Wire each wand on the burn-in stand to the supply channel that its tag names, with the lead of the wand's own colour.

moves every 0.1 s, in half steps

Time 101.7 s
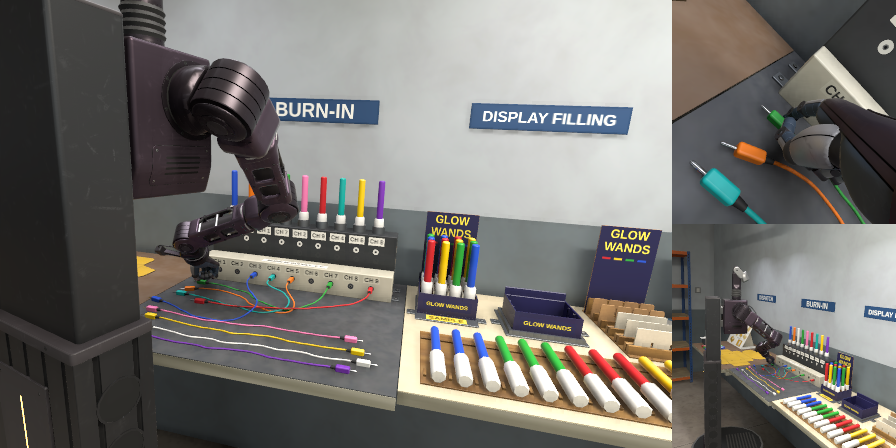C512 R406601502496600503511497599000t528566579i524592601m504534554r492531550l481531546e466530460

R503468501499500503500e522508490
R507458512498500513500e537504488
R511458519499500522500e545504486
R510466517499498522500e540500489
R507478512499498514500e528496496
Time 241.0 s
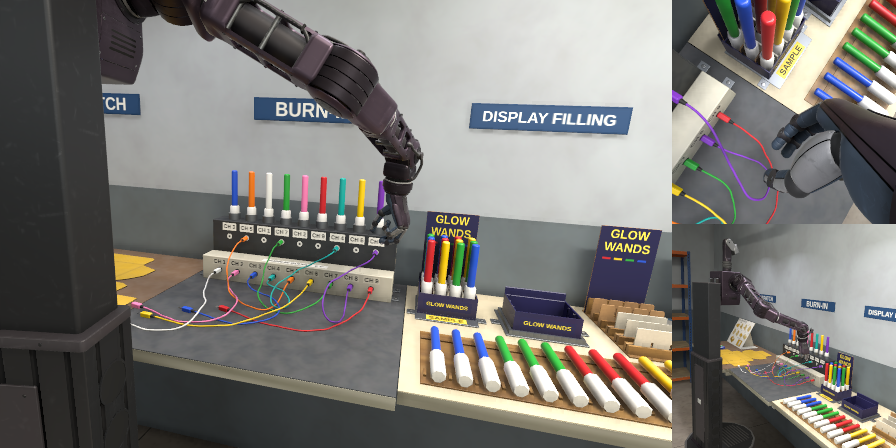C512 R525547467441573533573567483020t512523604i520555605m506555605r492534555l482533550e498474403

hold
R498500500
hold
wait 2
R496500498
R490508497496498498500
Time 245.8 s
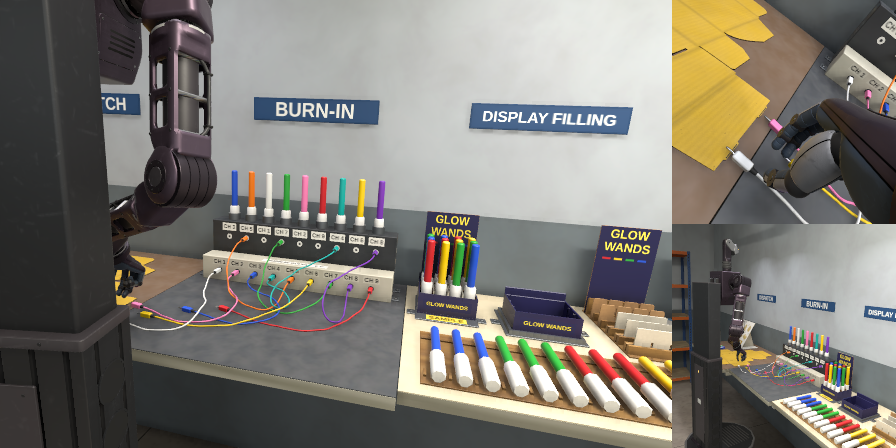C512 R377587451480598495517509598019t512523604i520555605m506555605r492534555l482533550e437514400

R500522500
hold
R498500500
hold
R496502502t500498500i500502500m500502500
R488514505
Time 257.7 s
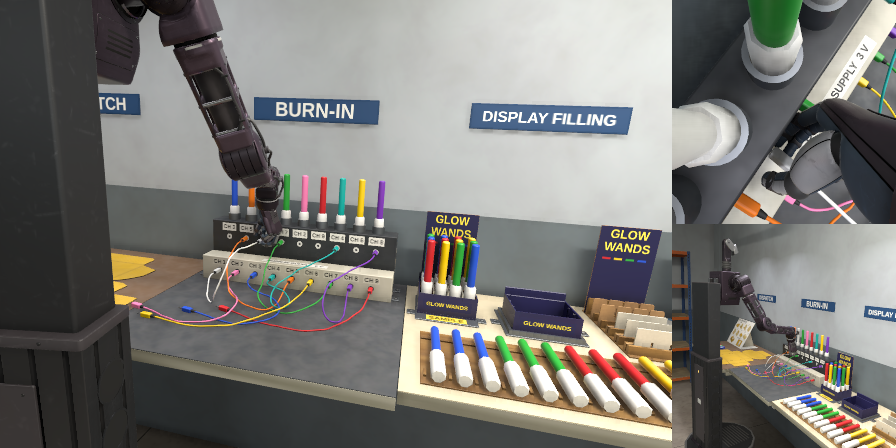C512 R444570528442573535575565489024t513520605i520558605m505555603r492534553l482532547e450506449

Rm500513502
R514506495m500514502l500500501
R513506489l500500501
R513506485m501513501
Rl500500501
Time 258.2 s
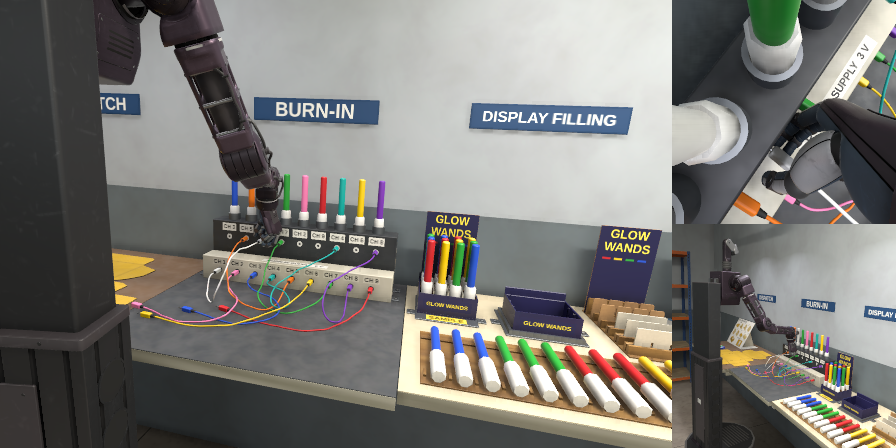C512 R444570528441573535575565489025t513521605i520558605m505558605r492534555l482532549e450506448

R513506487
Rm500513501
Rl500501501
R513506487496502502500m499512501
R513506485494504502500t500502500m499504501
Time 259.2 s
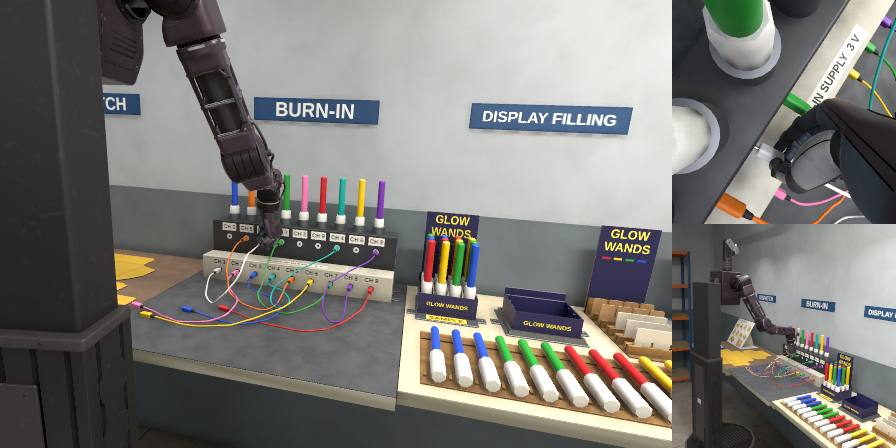C512 R444571524440573533572567484005t513534601i517552604m503551603r492534553l483533548e451507447

Rt503517493i501490497m501492497r500500498
R500500494t501510496i500493498m501495499r500500498l500500498
Rt501513495i499491497m500493498r500500498l500500498
Rt503528484i498483493m500485493r500500498
Rt506539471i496476489m499479488r500500498l500500498
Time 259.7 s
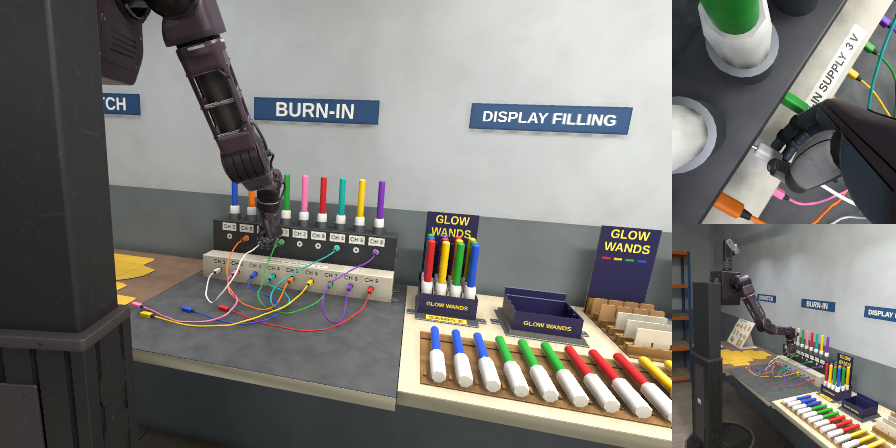C512 R444571524440573533572567483005t515533602i520551604m506550604r492534550l482534545e451507447

Rt506540470i496476488
R498498504i495476488m496479488r499501498l500501498
R498498506t506540469i495475487m498479487
R499494512i496474487m498478487
R499492518
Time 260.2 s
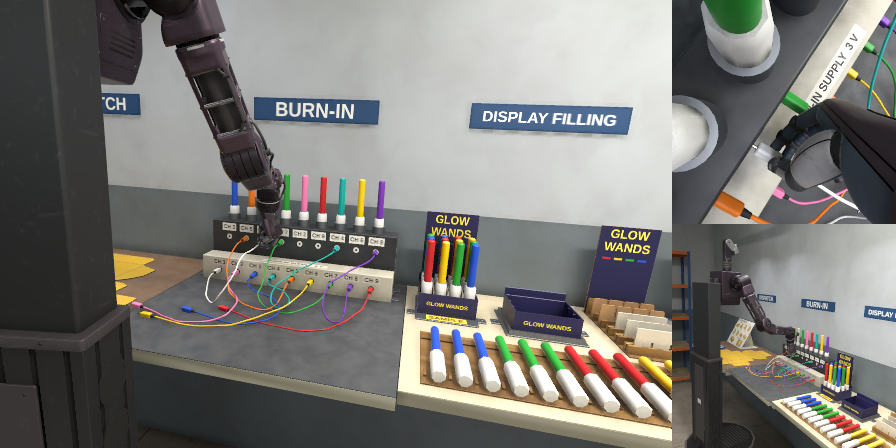C512 R444571524440573532572567483003t514534602i520551605m505549604r491534548l482535543e450506448

R500492524t507541468r500501499
R500492528
R501490532i496473486m499477486
R501490532
hold
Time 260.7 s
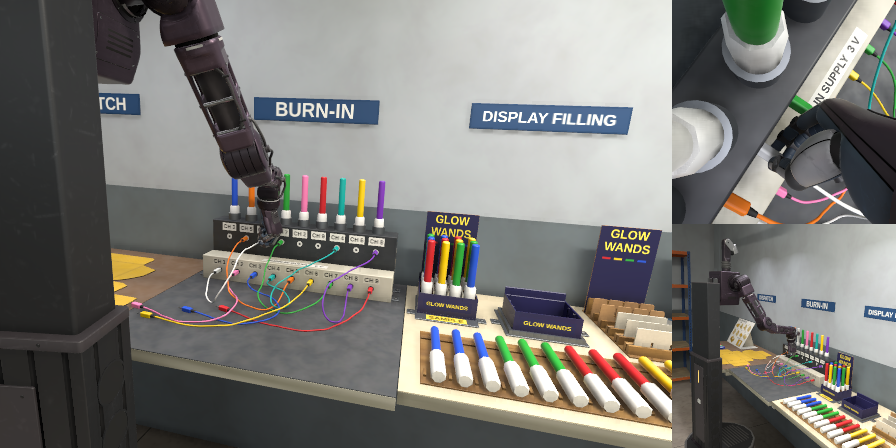C512 R444570525440573532572567483003t514535602i519552606m504549604r491535547l482535543e450505451

hold
hold
R500496520t507540469i497472485r500501500
R499496512t506537474i497475488m500480489r500501501
R496494502t502519491i499486494m501490495r500500503l501499502
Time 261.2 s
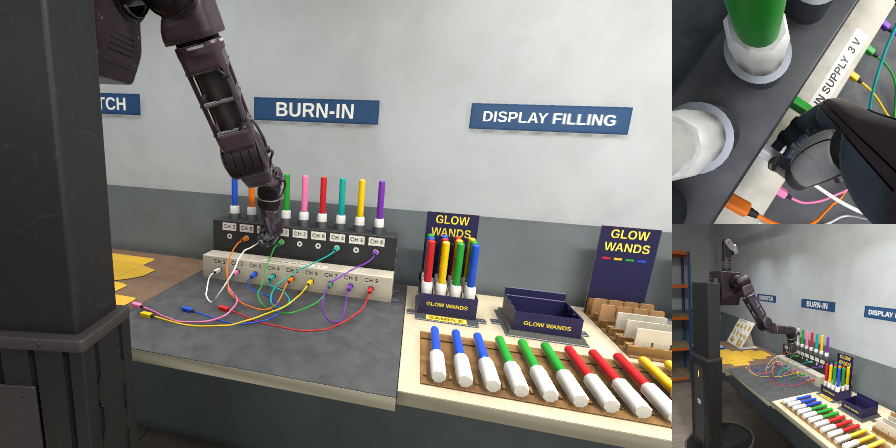C512 R444570526440573532572567483003t515535602i519552606m504549604r492536547l482535543e450505450

R496496500t499496501i501499499m501503501r500498507l500499504
R496496500t497489502i501503500m501507502r500499504l500499504
R497492490t497488502m500508502
R498488474t497490501m500507501r500500502
R503482456t499497500i500500499m500502500l500500501e526512452
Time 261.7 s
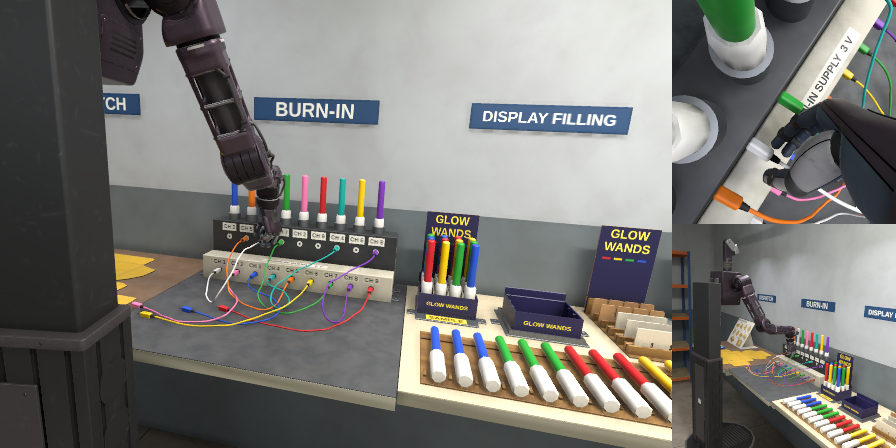C512 R444568522440573533573567483022t512522605i520556606m505557606r492534553l482533547e451507445

R508476447l500500501e544504446
R511478455m500498500r500500502l500500501e551496456
R507484465i500499500l500500501e544492471
R501492482l500500501e525494486
R498496494
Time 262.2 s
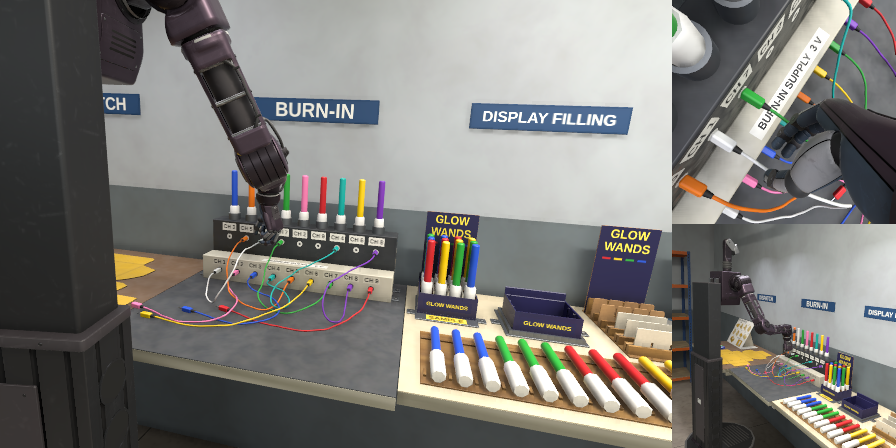C512 R446564513440573533573567483020t512523604i520555605m505555606r492534555l482533549e461507435

Rl501500501
hold
hold
Rl500499501
Re504508500
R498498500e506516500
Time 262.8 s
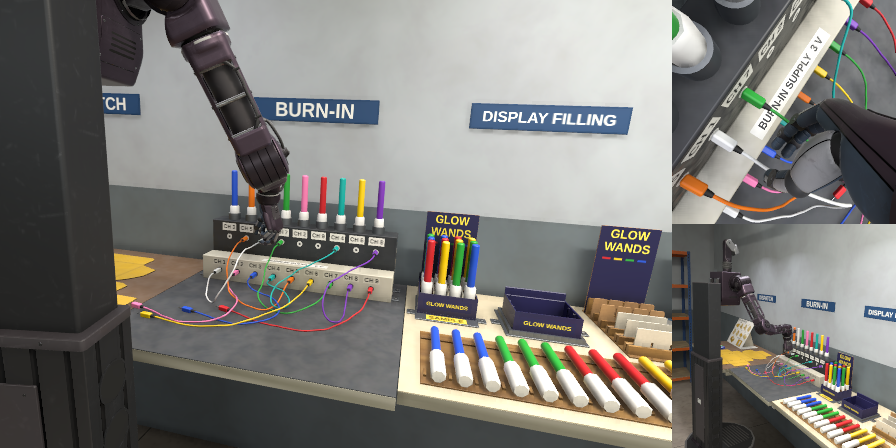C512 R446564513440573533572567484020t512523604i520555605m505555606r492534556l482532550e462507435

Re512520501
Re530514504
R500498500e547506508
Re553502512
R498498500e553502514
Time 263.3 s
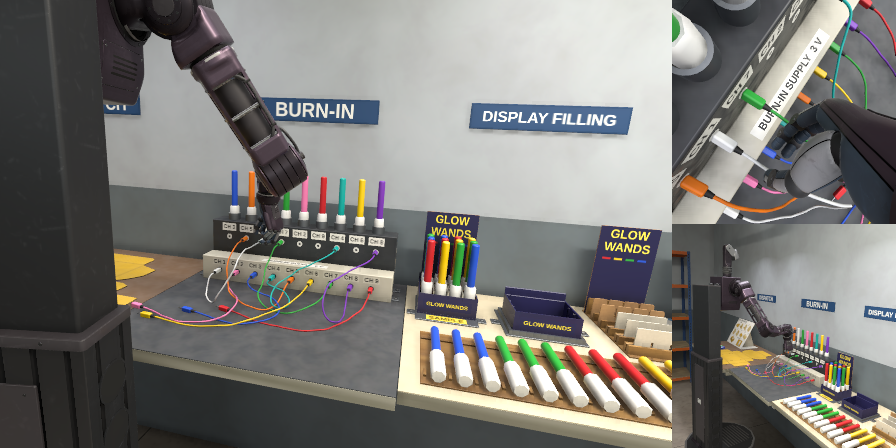C512 R446564513440573533573567484020t512523604i520555605m505555606r492534556l482532550e470510436

Re549502516
Re545502517
Re541502515
Re537502515
Re531502514
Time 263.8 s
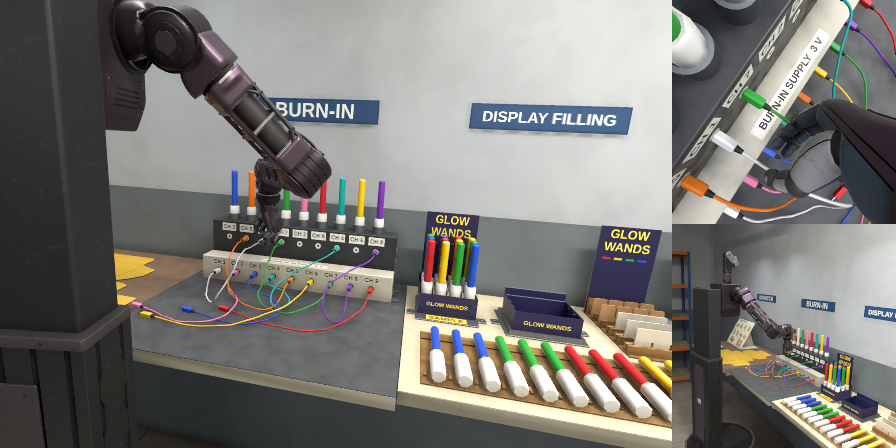C512 R446564513440573533573567483020t512523604i520555605m505555606r492534556l482532550e482511441

Re525500512
R498500500e521500510
Re517502509
hold
R498500498
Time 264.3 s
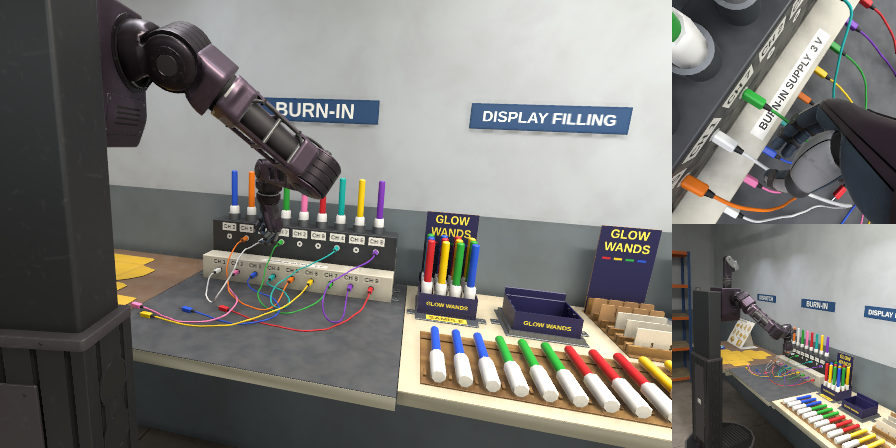C512 R446564513440573533572567483020t512523604i520555605m505555606r492534556l482532550e486512443

hold
hold
hold
R495498482e516488495
R489496461e529476486
R485494435e540462477
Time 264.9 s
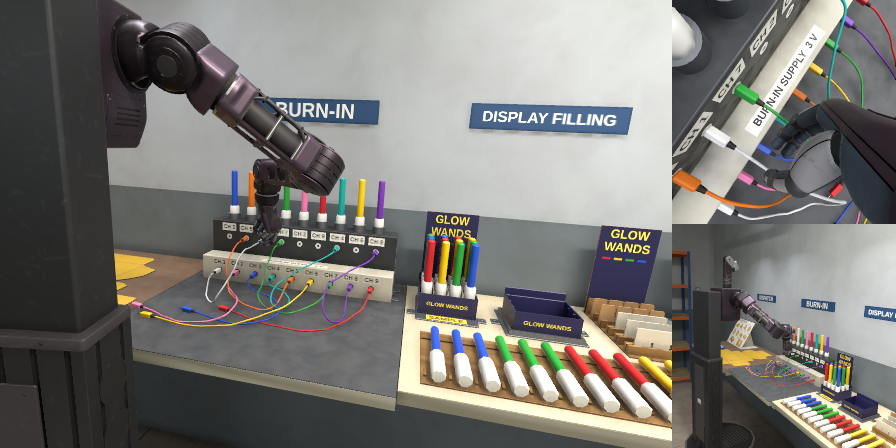C512 R446564511440573533573567483020t512523604i520555605m505555606r492534556l482532550e489509442

R479492415e542452471
R479492405e537458465
R479492407
R482494425
R486494449
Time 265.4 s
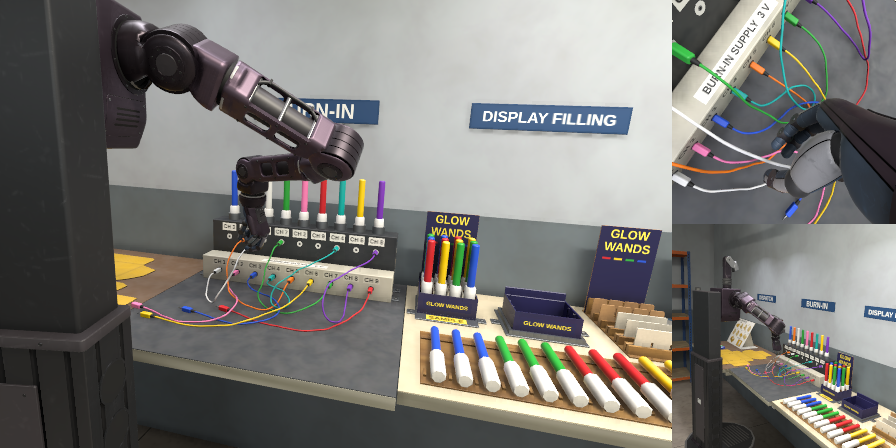C512 R441562487440573533572567484020t512523604i520555605m505555606r492534556l482532550e498501433

R492498473
hold
hold
hold
hold
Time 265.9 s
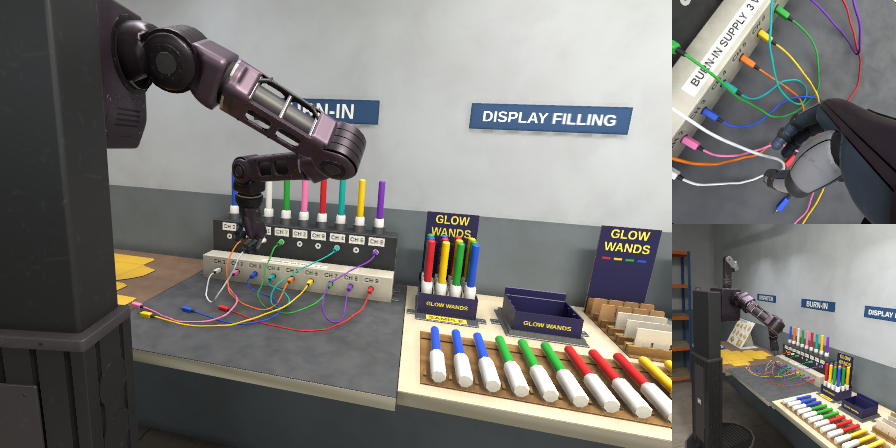C512 R440562484440573533572567484020t512523604i520555605m505555606r492534556l482532550e498500431

hold
R492502499500496500500
R478508496504484500500
R459516489508470497500e485530493
R440524481512456497500e475548486
R422526474518442497500e464562479
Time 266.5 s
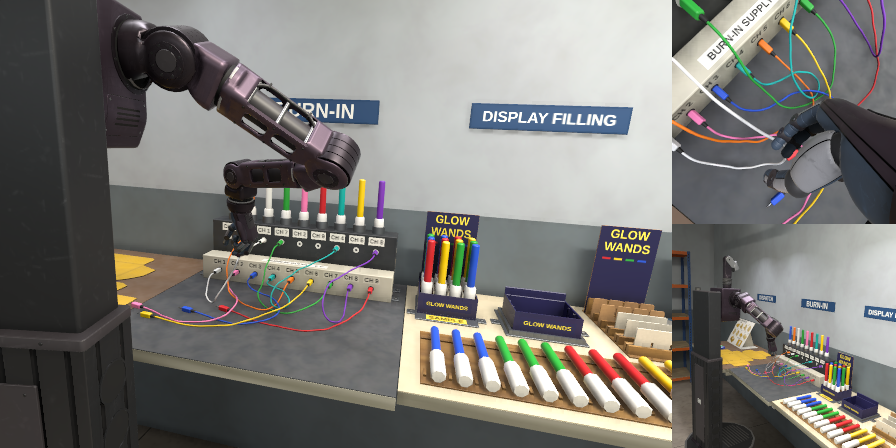C512 R432565481435572523575567502020t512523604i520555605m505555606r492534556l482532550e495506431

R407526467524434496500e455570467
R401522460530430494500e444576454
R396516454535428489500e433578439
R398508452539430485500e422576426
R408498451541436481500e415566412
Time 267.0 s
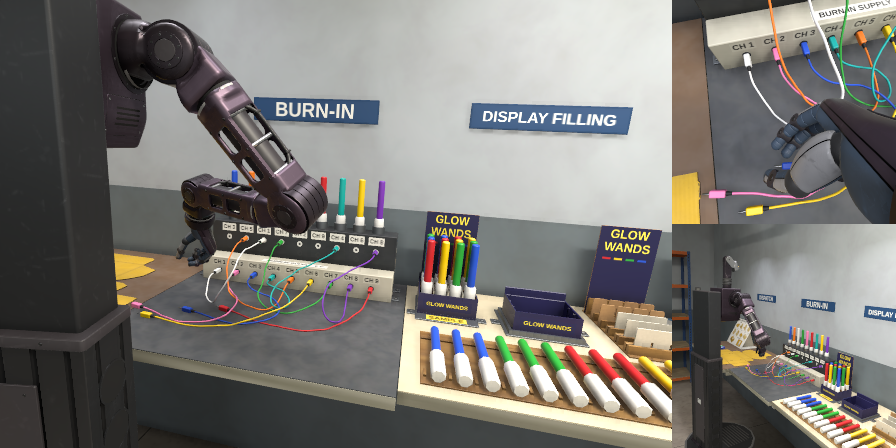C512 R409570471432574502561554558020t512523604i520555605m505555606r492534556l482532550e479527418

R424488456540446475500e410554403
R443484460536456467500e408538399
R461482465531464463500e408522401
R480482471525472460500e412508407
R494484474517480461500e421498418
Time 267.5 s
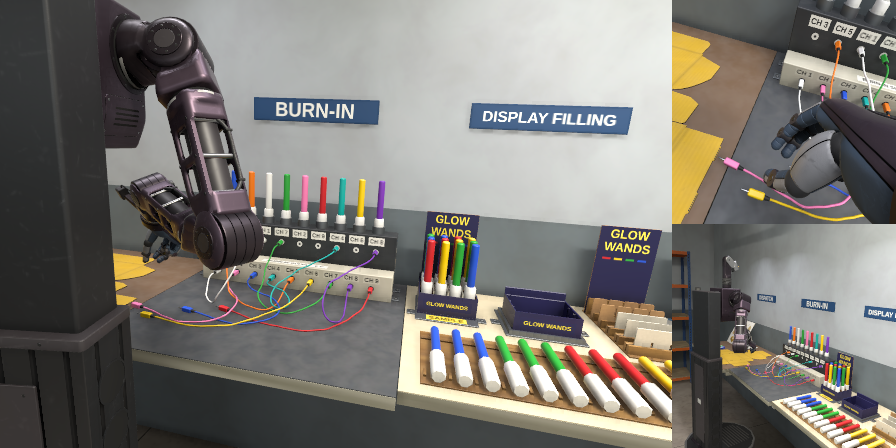C512 R394567460455589502538517591019t512523604i520555605m505555606r492534556l482532550e455536392

R502486478511486463500e432490431
R507488483505490467500e444488446
R507492489502492478500e459490463
R504496494501496486500e478494478
hold
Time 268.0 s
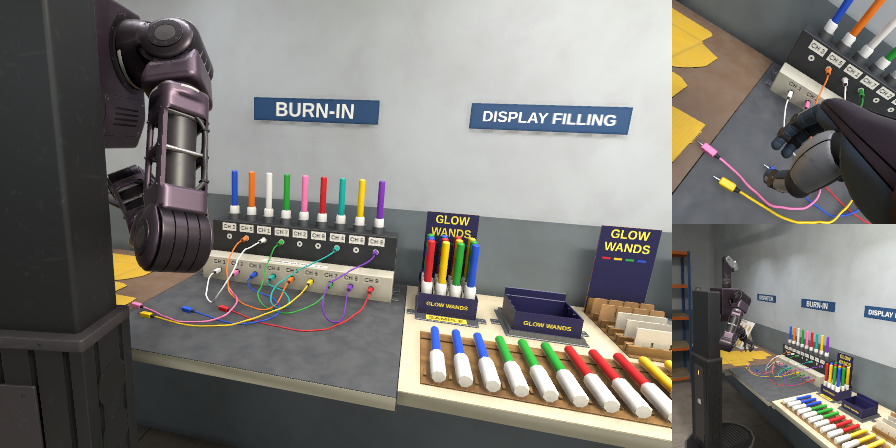C512 R396564455481598506529500596019t512523604i520555605m505555606r492534556l482532550e442533379

hold
hold
R498500502
hold
hold
hold
R498500504
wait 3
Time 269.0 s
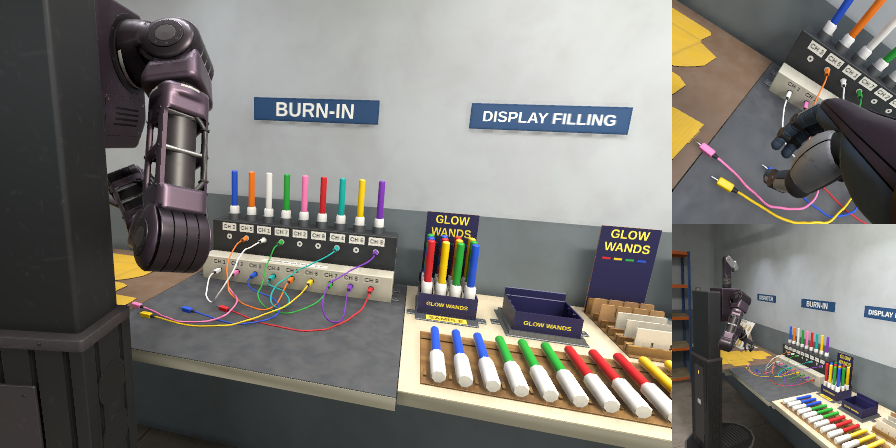C512 R397563455482598506529500596019t512523604i520555605m505555606r492534556l482532550e441533379

R498518502e493496489
R498536502
R498558500
R500574500
R500584500
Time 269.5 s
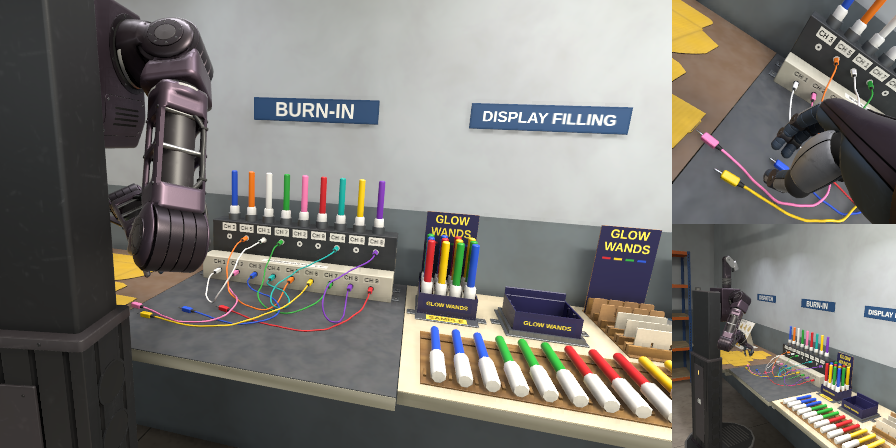C512 R396575455482598506529500596019t512523604i520555605m505555606r492534556l482532550e442533378

R498584502
R498566502
R498544502
R498522502
hold
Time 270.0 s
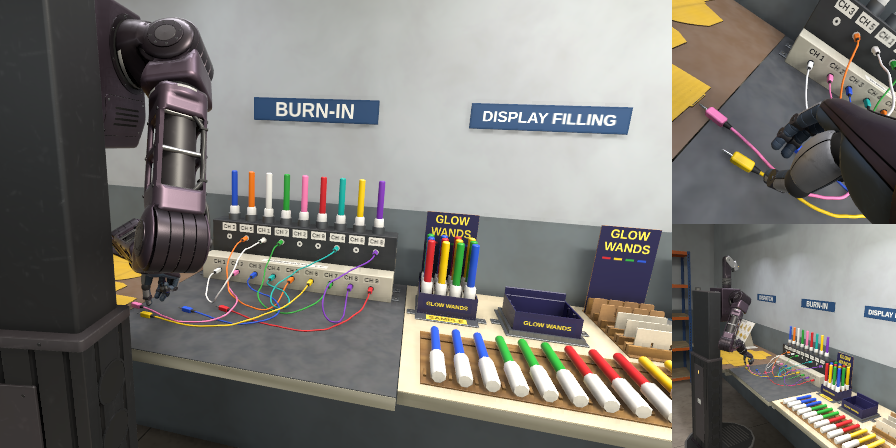C512 R396590455482598506529500596019t512523604i520555605m505555606r492534556l482532550e441534380

hold
R478512506e498512522
R459522513500498498500e489520539
R453528516e475520536
R459530513
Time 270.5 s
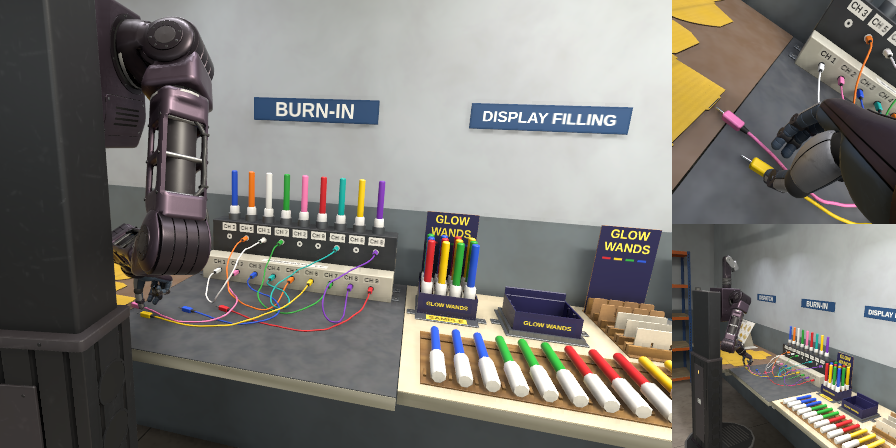C512 R390594457483598506529500596019t512523604i520555605m505555606r492534556l482532550e439537385

R469530510
R484528505
R502520500
R514510497
R520504494
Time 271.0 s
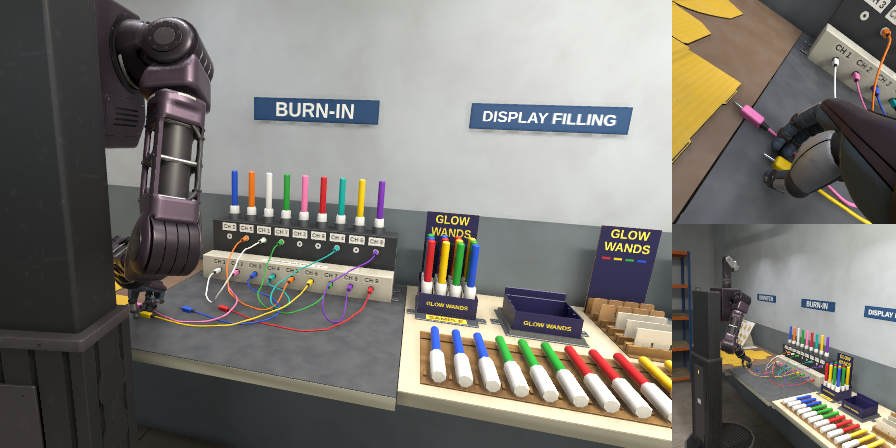C512 R388600458482598506529500596019t512523604i520555605m505555605r492534556l482532550e436538388

R522502494
R514502497m500501500
hold
hold
Rt500505500i500496500m500496500
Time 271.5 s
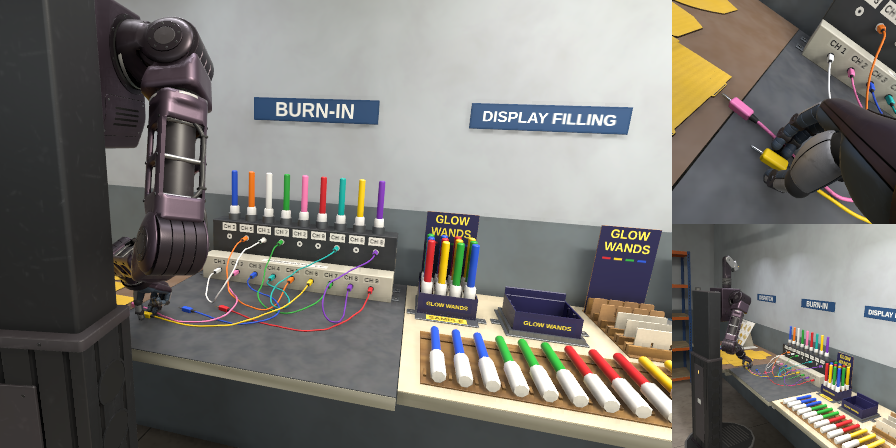C512 R391600457482598506529500596019t512523604i520555605m505555605r492534556l482532550e438537387

hold
Ri500495500m500495500
Rt500504500i500495500m500495500
Rt500504500i500495500m500495500
Rt500499500i499500500m500497500
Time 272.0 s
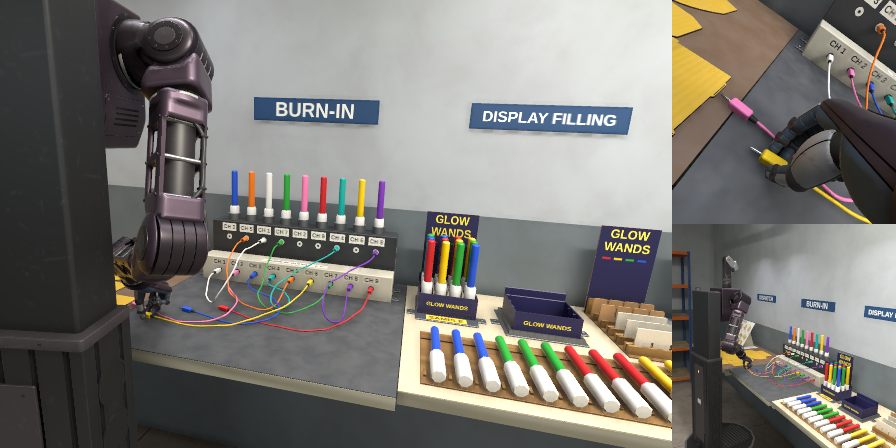C512 R391600457482598506529500596009t512527605i521549606m505549606r492534556l482532550e438537387

Rt501507498i499497499m500498499r500500499l500500499
Rt502514495i498494497m499495497r500500497l501500498
Rt502519493i498492497m499493496
Ri498492497l501500498
Ri499491497m500492497r500500498l501500498
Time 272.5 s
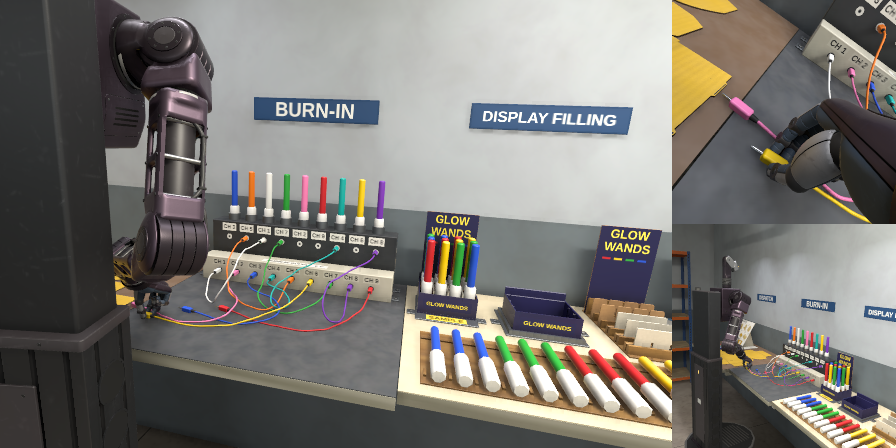C512 R391600457482598506529500596007t512529604i519549605m505549605r492534553l483532548e438537387

Rr500500498
Rr500500498l500500498
R500498500
R500478502498502500500r500500498l500500498
R508454505498506500500
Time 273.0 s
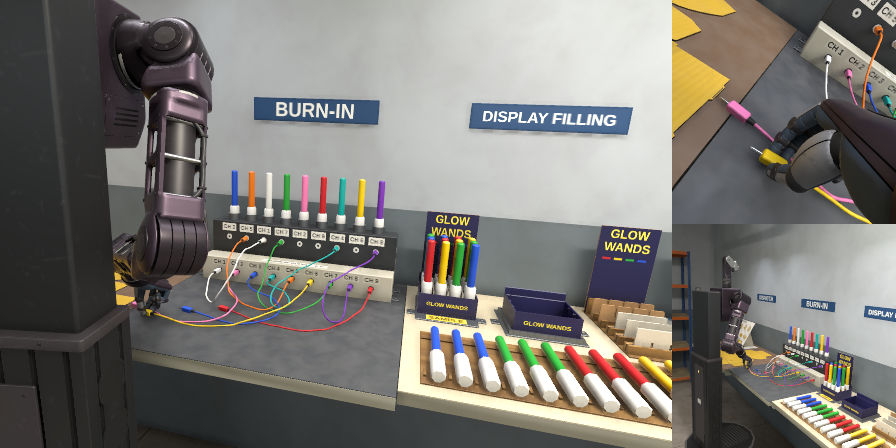C512 R391598457482598505529500596007t512529604i521548605m506549605r492534550l482532546e439537386

R537442513498508500500e528492494
R568444525498510502500m499492496r500501498l500501499e550492502
R591454533498512502500e563492509
R599466536496514500500e567488515
R601472538496512500500e570484519
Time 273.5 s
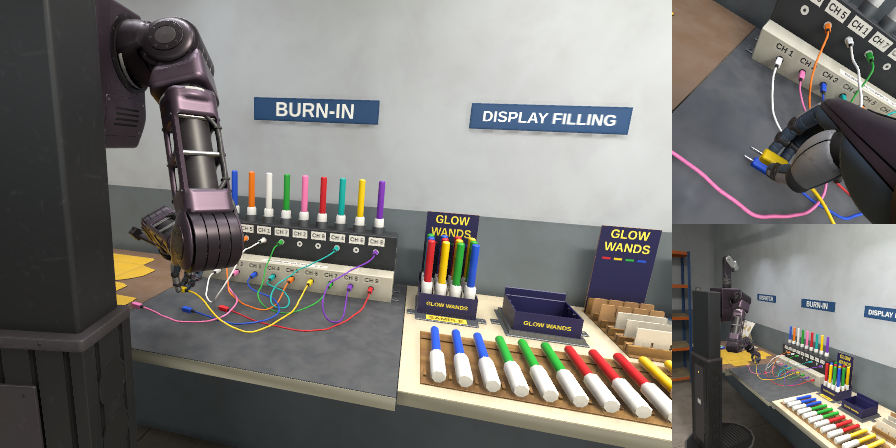C512 R409585463481598505539503592007t512529604i521548605m505549605r492535548l482533544e451534387

R601474538498512500500r499501499l500501499e572482520
R605472536498512500500
R603472536498514502500
R605474538496516502500
R605476538494520504500
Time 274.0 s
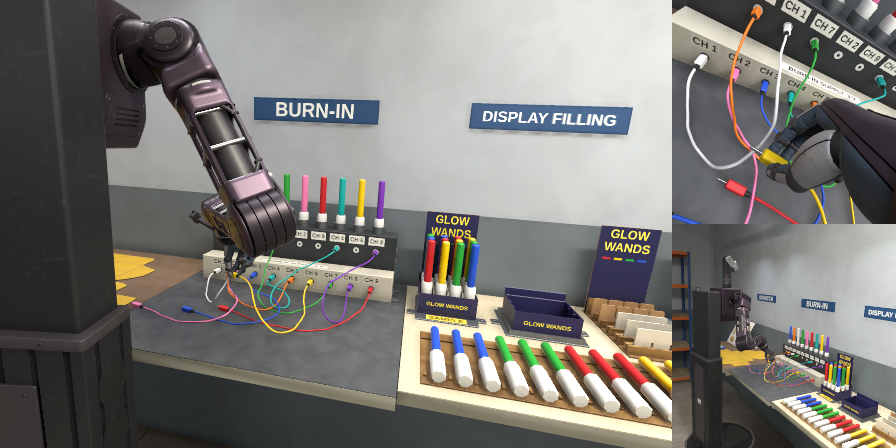C512 R440577474480598504551507586007t512529604i521548605m505549605r491536547l482534543e470528392

R603478536495524508500e562464525
R605478536493528511500
R603482536493532513500
R597484535491534515500
R587488529491534517500
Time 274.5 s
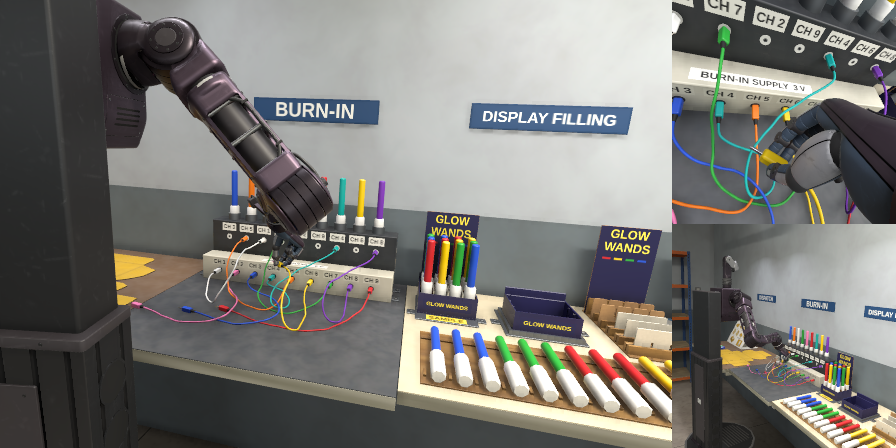C512 R465573482470595505569518570007t512529604i521548605m505549605r491536547l482534543e483520399

R582488528493534517500
R576492524493534517500
R570494523491534517500e516488529
R564496521491534519500e520484531
R562496521491534519500e527474532
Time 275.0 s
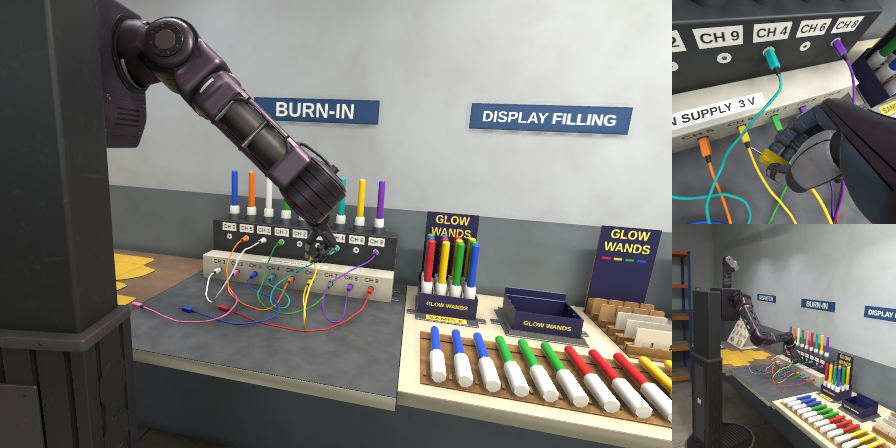C512 R486570489455589510583538541007t512529604i521548605m505549605r491536547l482534543e488516406

R562494521493534517500e529472534
R564494519493534517500e529470536
R562496519491534519500e523472538
R560496519491534519500e519472541
R560496519491534517500e515476543
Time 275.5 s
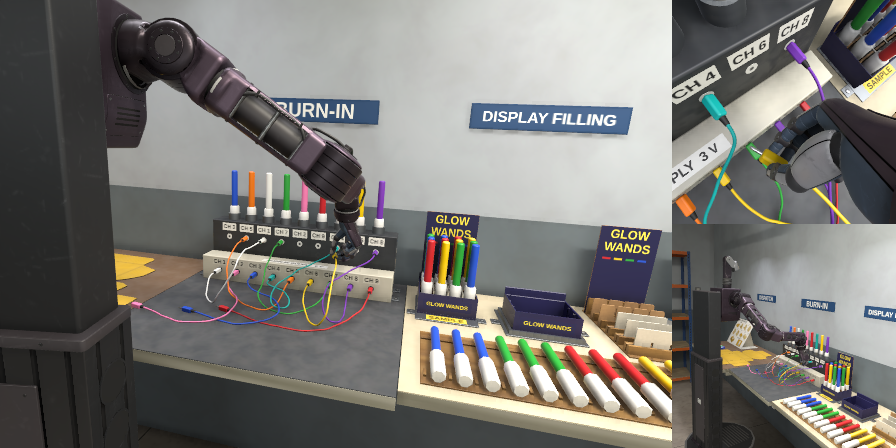C512 R501569494445582519584553514007t512529604i521548605m505549605r491536547l482534543e495509416

R560496521491534517500e510482547
R550500530493532517500e501490558
R545504539493530515500e493494571
R529510544495524512500e486502573
R517510543497518508500
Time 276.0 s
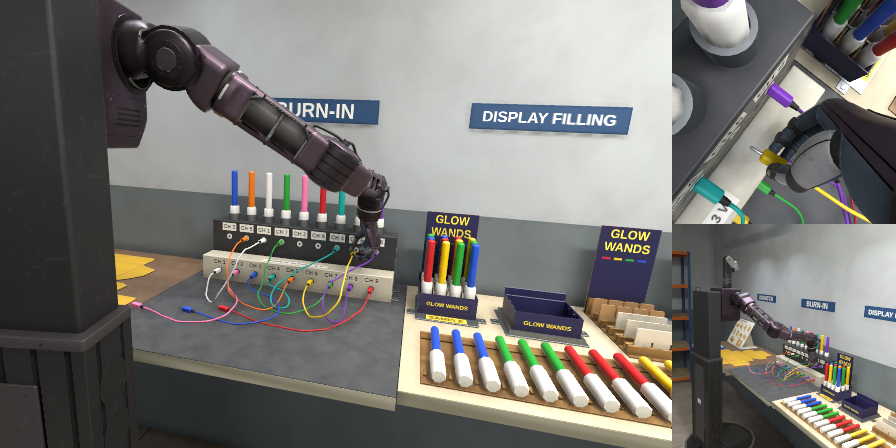C512 R515570505440574530574566487007t512529604i521548605m505549605r491536547l482534543e495506432

R504506526498510504500
R499502508
R498500498500500498500
hold
R498498498t502519493i498490497m500491496l500501500
